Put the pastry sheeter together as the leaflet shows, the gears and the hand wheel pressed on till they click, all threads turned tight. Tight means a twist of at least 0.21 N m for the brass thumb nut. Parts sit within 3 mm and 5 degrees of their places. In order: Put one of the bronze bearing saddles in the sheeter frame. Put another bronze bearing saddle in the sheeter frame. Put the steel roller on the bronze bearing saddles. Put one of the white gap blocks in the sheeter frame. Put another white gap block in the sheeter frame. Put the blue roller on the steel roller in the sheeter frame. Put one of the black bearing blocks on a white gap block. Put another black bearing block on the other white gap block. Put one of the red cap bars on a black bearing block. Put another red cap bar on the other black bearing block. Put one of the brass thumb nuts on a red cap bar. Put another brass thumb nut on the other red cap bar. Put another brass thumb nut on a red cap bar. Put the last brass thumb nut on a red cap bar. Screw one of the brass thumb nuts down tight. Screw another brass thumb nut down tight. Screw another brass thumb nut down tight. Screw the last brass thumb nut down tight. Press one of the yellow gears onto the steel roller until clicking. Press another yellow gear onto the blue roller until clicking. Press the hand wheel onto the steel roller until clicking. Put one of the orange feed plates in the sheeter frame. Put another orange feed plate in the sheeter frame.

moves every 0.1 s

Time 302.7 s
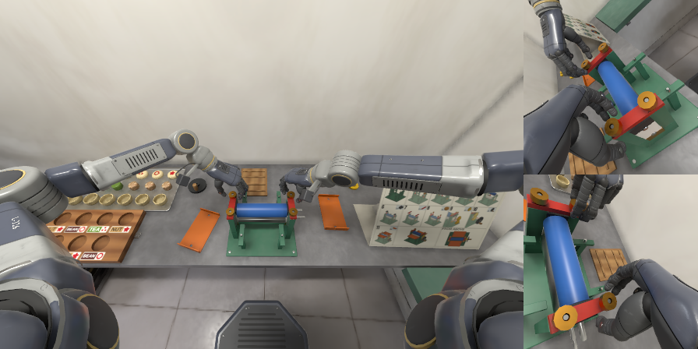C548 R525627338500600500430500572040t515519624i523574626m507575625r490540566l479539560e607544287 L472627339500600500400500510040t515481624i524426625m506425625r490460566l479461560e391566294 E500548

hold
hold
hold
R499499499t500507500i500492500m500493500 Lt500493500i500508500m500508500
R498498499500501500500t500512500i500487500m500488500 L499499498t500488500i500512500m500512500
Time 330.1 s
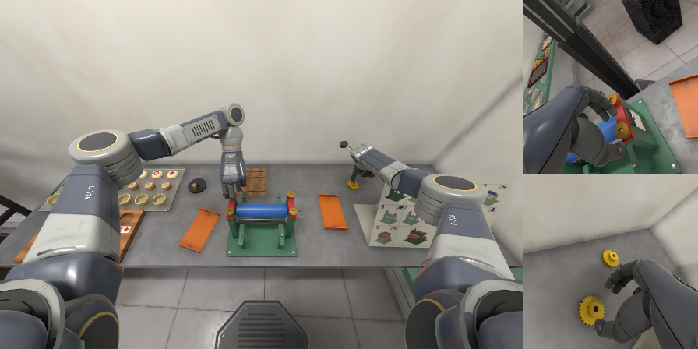C548 R614658387500600500587500549049t515515624i524578625m506579626r490540566l478540559e594578299 L473620339500600500495500600040t515481625i524425626m506425625r490460566l479461559e422561313 E500548

hold
hold
R499500498e493500504
R499507498
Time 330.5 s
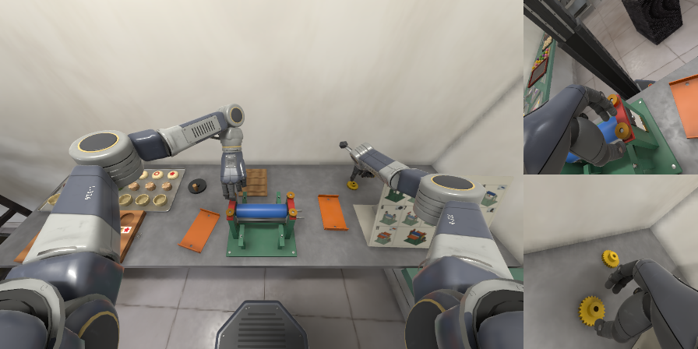C548 R614660387500600501587500549049t515515624i524578625m506579626r490540566l478540559e594579299 L473621339500600500495500600040t515481625i524425626m506425625r490460566l479461559e422562313 E500548

R500514497
R499519497
R500519498
R500517498
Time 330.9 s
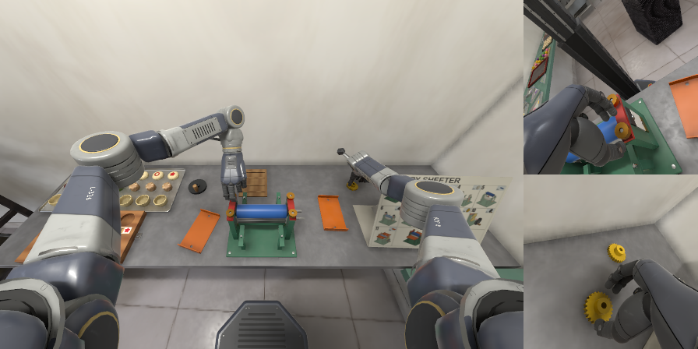C548 R614669386500600500587500549049t515515624i524578625m506579626r490540566l478540559e590584300 L473622339500600500495500600040t515481625i524425626m506425625r490460566l479461559e422562313 E500548

R500513497
R499506498500500499500
hold
hold
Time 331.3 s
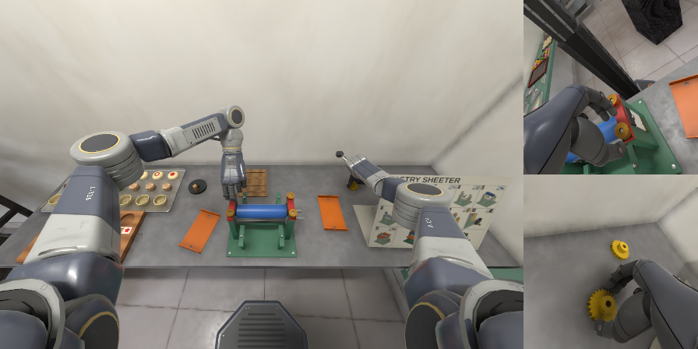C548 R614672386501600500587499549049t515515624i524578625m506579626r490540566l478540559e587586301 L473621339500600500495500600040t515481625i524425626m506425625r490460566l479461559e422562313 E500548

hold
Rt500509500i500492500m500491500
Rt500512500i500488500m500488500
Rt500512500i500488500m500487500
Rt500511500i500488500m500487500
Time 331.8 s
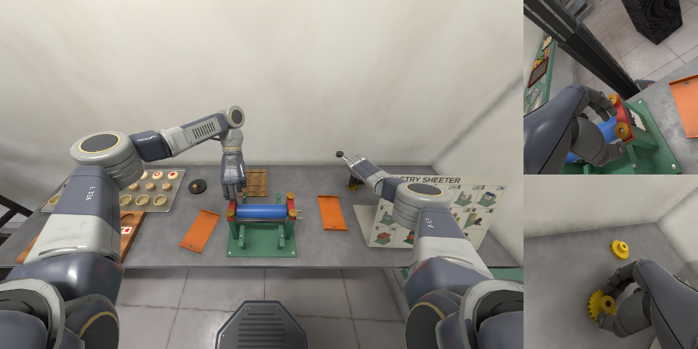C548 R614672386501600500587499549025t515526624i524567625m506566626r490540566l478540559e587586301 L473621339500600500495500600040t515481625i524425626m506425625r490460566l479461559e422562313 E500548

Rt500510500i500488500m500489500
Rt500510500i500495500m500497500
Rt500501499m500497498
Rt501515495i498495498m499491496r500500499l501500499
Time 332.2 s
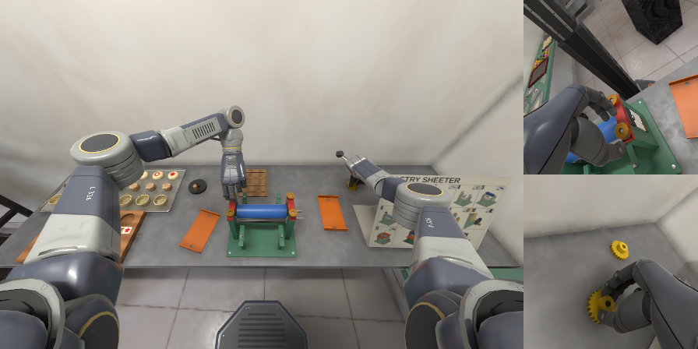C548 R614671386501600500587499549019t515529626i525562626m507563627r490540566l478540559e587586301 L473621339500600500495500600040t515481625i524425626m506425625r490460566l479461559e422562314 E500548

Rt502526489i497487495m499484492r500500497l501500498
R499499498t504535484i497483493m499481491
R499494498r500500497l501500497
R498484498t502527490i498487495m499484493r500500497
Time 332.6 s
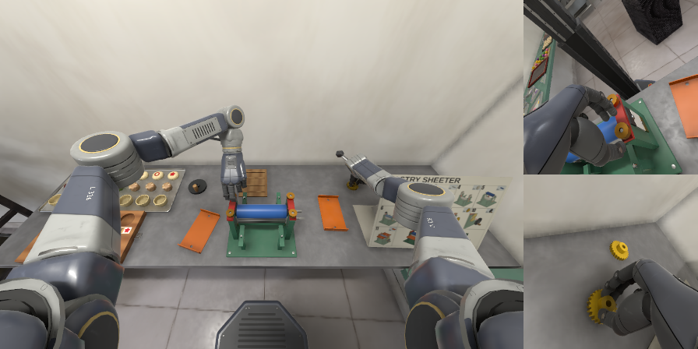C548 R614670386500600500587500549016t516530624i524560625m507562626r490540563l479540556e588586300 L473622339500600500495500600040t515481625i524425626m506425625r490460566l479461559e422562313 E500548

R493480501t501524492i497488496m498485494l500500498
R484484506t501524491r500500497l500500498
R480484507r500500497l500500498
R485477505e498486506
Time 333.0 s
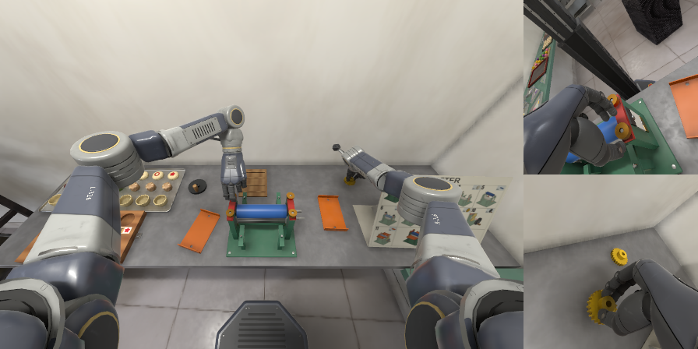C548 R608663389501600500587499549016t516530624i523560626m505562626r491540559l479540554e589582301 L473621339500600500495500600040t515481625i524425626m506425625r490460566l479461559e422562313 E500548

R493467502r500501497l500501498e506479503
R498457499
R499449498
R499442498t501526490i498487495m500485493r499501499l500501499
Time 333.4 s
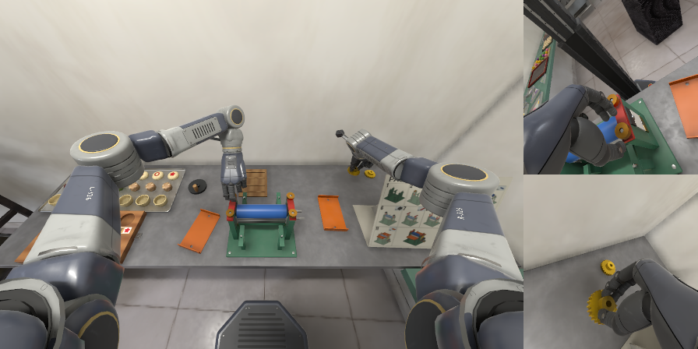C548 R607643390501600501587499549016t516530624i523560626m505562626r491541557l479541552e594571300 L473621339500600500495500600040t515481625i524425626m506425625r490460566l479461559e422562313 E500548

R497438496499500503500t501529488i498485494m500483492e511466495
R493438491499500506500t502532486i498483493m500481491r499501499l500501499
R486443482500500510500t502534485m500481490r500502499
R478452471500500517500
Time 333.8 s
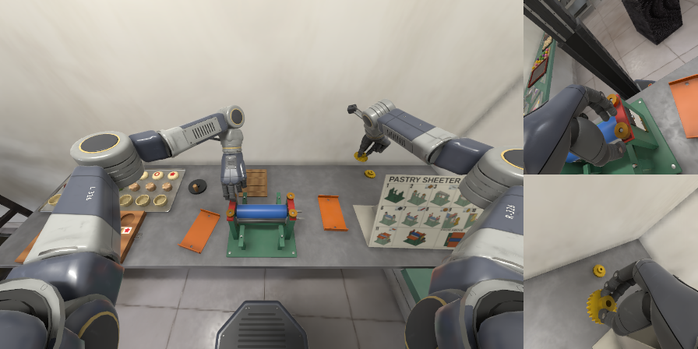C548 R603618384489599500587509549015t515530624i525559625m505562626r490542556l478542551e602557295 L473622339500600500495500600040t515481625i524425626m506425625r490460566l479461559e422562313 E500548

R472465461500500523500e528487468
R468480455500500528500e529500464
R465491452499500530500e528512460
R462499451499500531500e525523459
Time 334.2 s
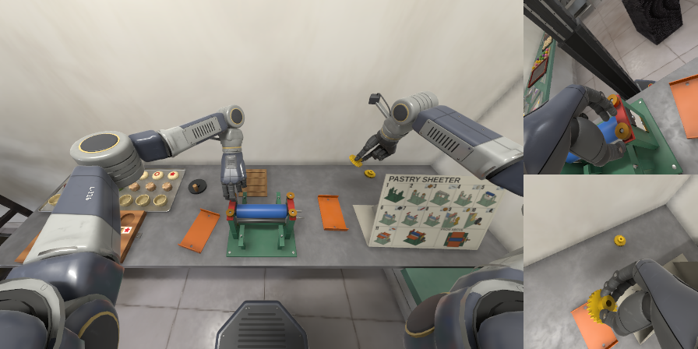C548 R587610365451587501576542549015t514531624i525559625m505562626r490543556l478542551e615555278 L473621339500600500495500600040t515481625i524425626m506425625r490460566l479461559e422561314 E500548

R461502451500500532500e521531458
R461503451500500532500
R461504451500500532500
R461504451500500532500t506533485i495484493
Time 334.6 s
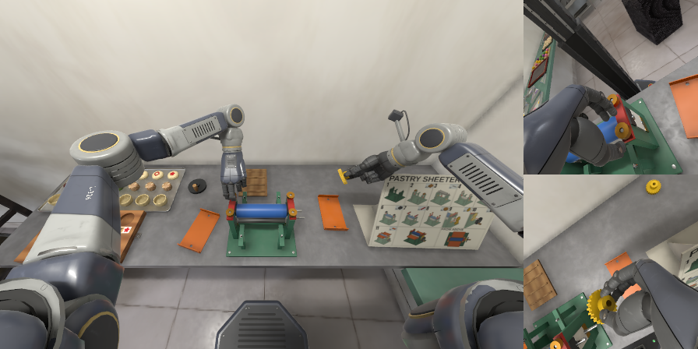C548 R571610347421561501553568550015t514531624i525559625m505562626r490543556l478542551e622570258 L473621340500600500495500600040t515481625i524425626m506425625r490460566l479461559e422561314 E500548

R460505451499500531500e496550453
R459507451499500531500e487552452
R461516454500500530500e478555451
R465529459500500527500
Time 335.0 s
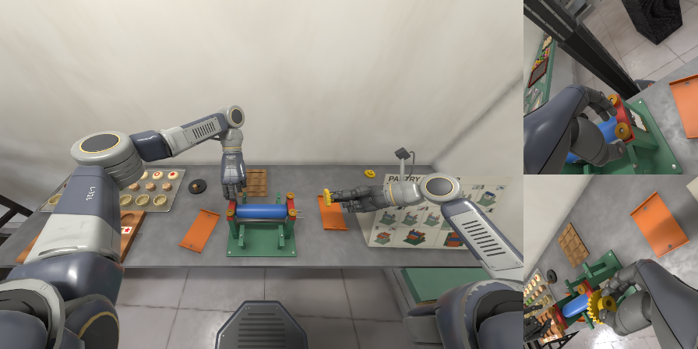C548 R552614325401515501514586550015t515531624i524560625m505561626r490543556l478542551e617593236 L473621340500600500495500600040t515481625i524425626m506425625r490460566l479461559e422562314 E500548

R473542469500499520500
R483552483500499511500
R492557493500500504500e477524491
R497554498500500501500e484516498
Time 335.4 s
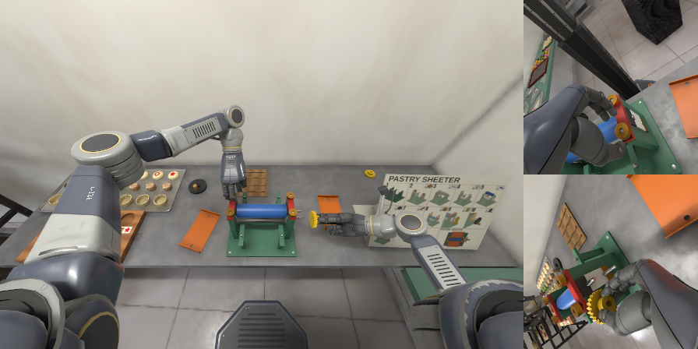C548 R546637318400500501500587550015t515531624i524560625m505561626r490543556l478542551e603611225 L473621340500600500495500600040t515481625i524425626m506425625r490460566l479461559e422562314 E500548

R502546503e490512507
R508537511
R511528519
R513519525
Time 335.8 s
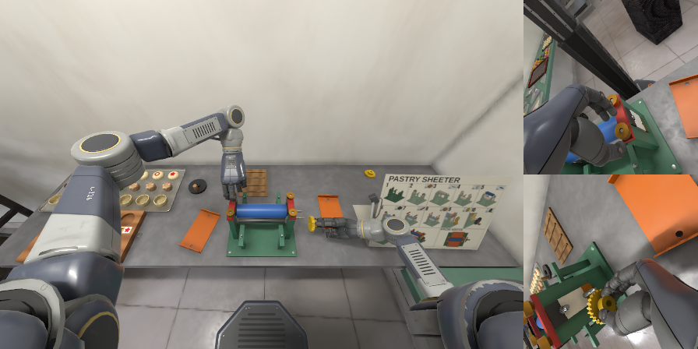C548 R550652325400500501500587550015t515531624i524560625m505561626r490543556l478542551e600616231 L473621340500600500495500600040t515481625i524425626m506425625r490460566l479461559e422562314 E500548

R507512522
R493506513
R488502505
R492499500
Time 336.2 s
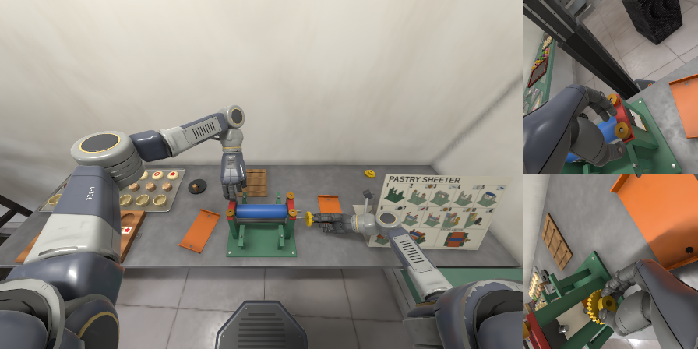C548 R548655330400500501500587550015t515531624i524560625m505561626r490543556l478542551e600617237 L473621340500600500495500600040t515481625i524425626m506425625r490460566l479461559e422562314 E500548

hold
Rt505533486i497482492
hold
hold
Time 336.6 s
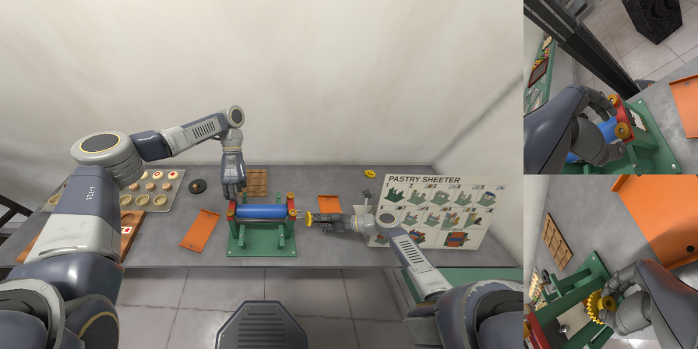C548 R548654330400500501501587550015t515531624i525559625m505561626r490543556l478542551e599617238 L473621340500600500495500600040t515481625i524425626m506425625r490460566l479461559e422562314 E500548

hold
R499500499
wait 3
R498498500500499499500
R497497501500499498500
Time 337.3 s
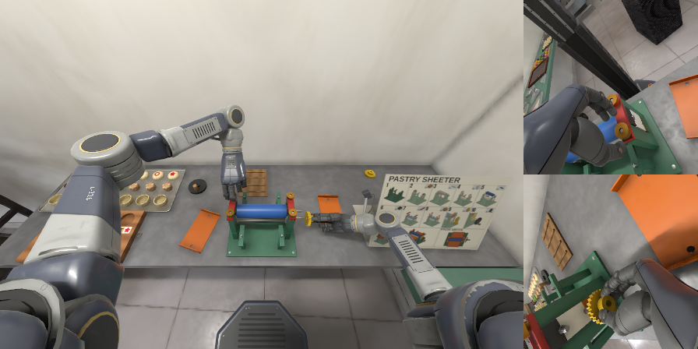C548 R548655330400501500501587550015t515531624i525559625m505561626r490543556l478542551e600617238 L473621340500600500495500600040t515481625i524425626m506425625r490460566l479461559e422562314 E500548

R495497501500499498500
R494498499
R493499499
R493499499
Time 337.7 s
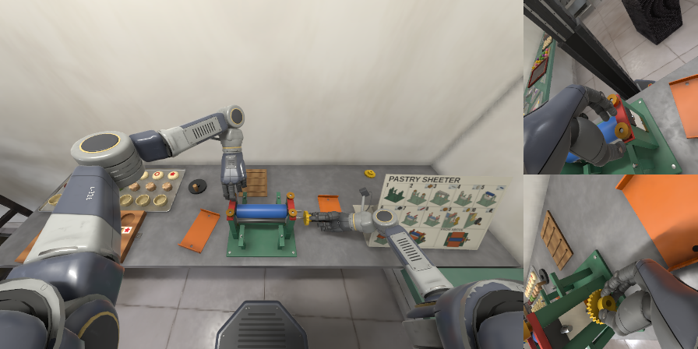C548 R546654330400502500502587550015t515531624i525559625m505561626r490543556l478542551e600616239 L473621340500600500495500600040t515481625i524425626m506425625r490460566l479461559e422562314 E500548

R491499499e501499501
R490500499
R489500499
R489499499
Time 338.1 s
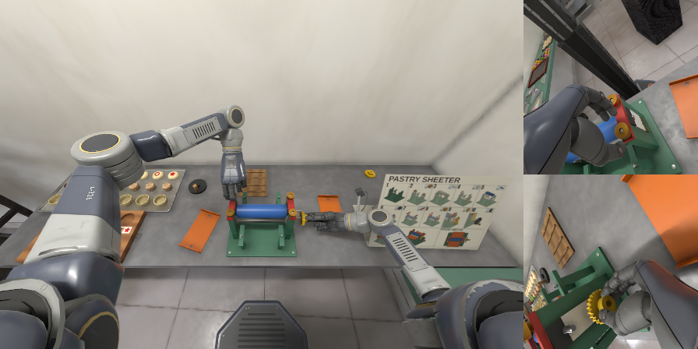C548 R542654331400502499502587550015t515531624i525559625m505561626r490543556l478542551e600617239 L473621340500600500495500600040t515481625i524425626m506425625r490460566l479461559e422562314 E500548

R493499499
hold
hold
Ri495482492m500481490
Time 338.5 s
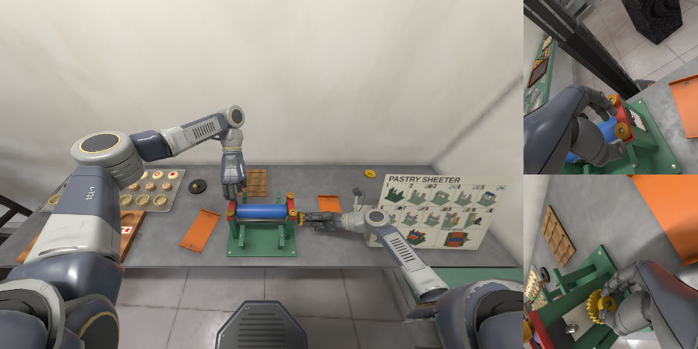C548 R540654331400502500502587550015t515531624i525559625m505561626r490543556l478542551e599617239 L473621340500600500495500600040t515481625i524425626m506425625r490460566l479461559e422562314 E500548

R498499499
R491499499
R484500499
R483499499t501528490i500485495m500486494
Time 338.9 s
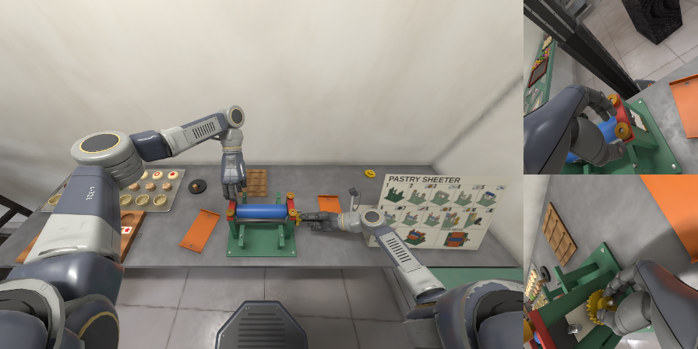C548 R536654331400502500502587550016t518530624i521560625m506560625r490543556l478542551e599618239 L473621340500600500495500600040t515481625i524425626m506425625r490460566l479461559e422562314 E500548

R485499499t500525491i500487495m500488495
R486499498t499527490i499486495m500487494
R484498498t500530488i498484494m499485493
R480498498t500533486i497483493m499484492
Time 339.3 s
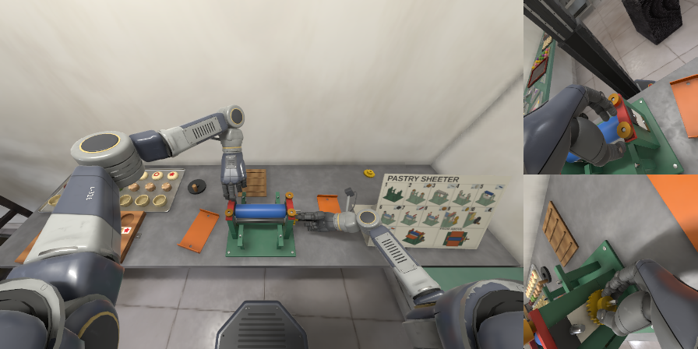C548 R533654331400503501502587550016t517529624i523560625m507560625r490543556l478542551e596619240 L472621340500600500495500600040t515481625i524425626m506425625r490460566l479461559e421562314 E500548

R477498498t502535484i498483493m498482491e499501505
R477498498e499500505
hold
hold
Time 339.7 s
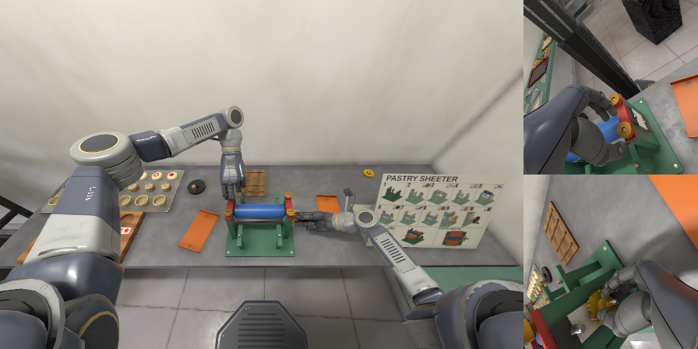C548 R531655332400502501502587550014t517529624i525558625m503559625r490543556l478542551e595619241 L471621340500600500495500600040t515481625i524425626m506425625r490460566l479461559e420562314 E500548

hold
hold
hold
R486498498
R494498498
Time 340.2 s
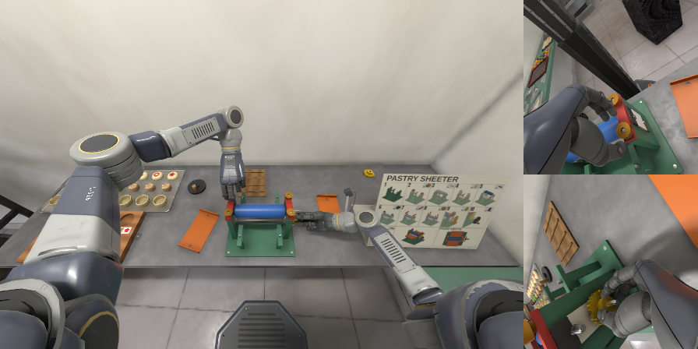C548 R532655331400502501502587550014t517529624i525558625m503558625r490543556l478542551e596618241 L471621340500600500495500600040t515481625i524425626m506425625r490460566l479461559e420562314 E500548

R501498498
R507498498
R507498499
hold
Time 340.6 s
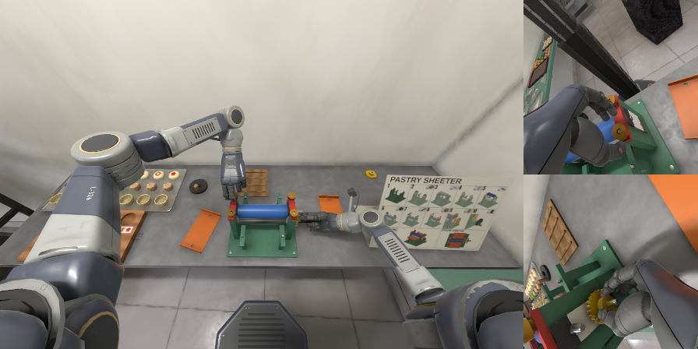C548 R536654330400502499502587550013t516531624i525559625m502559625r490543556l478542551e599618239 L473622340500600500495500600040t515481625i524425626m506425625r490460566l479461559e423562314 E500548

hold
Rt503533486i495483493
hold
hold
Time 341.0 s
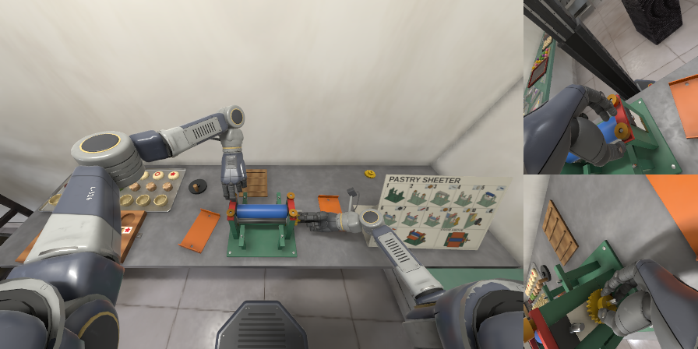C548 R536654331400502499502587550014t516531624i524560625m502559625r490543556l478542551e599618240 L473622340500600500495500600040t515481625i524425626m506425625r490460566l479461559e423562314 E500548

R504500499 Le502506501
Le501513500
Rt503529488i497483493 Le500514499
Rt501514496i499492497m502493497 L498499498501496500500
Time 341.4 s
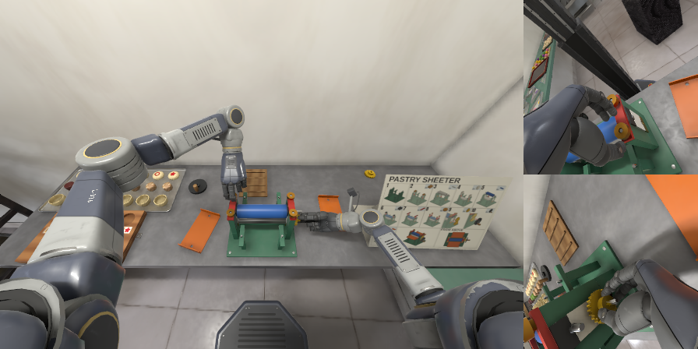C548 R536654331400502499502587550014t516531624i524560625m502559625r490543556l478542551e599618239 L473621340501600500495500600040t515481625i524425626m506425625r490460566l479461559e422565314 E500548

Rt500499500i500501500m500501500 L495498497500491500500e490496497
Rt500499500i500502500m499502500 L491496495500486500500e484489495
Rt500498500i499503500m499503500 L488496495500481500500e477492491
Rt500497500i499503500m499503500 L486496494500476500500e470497486
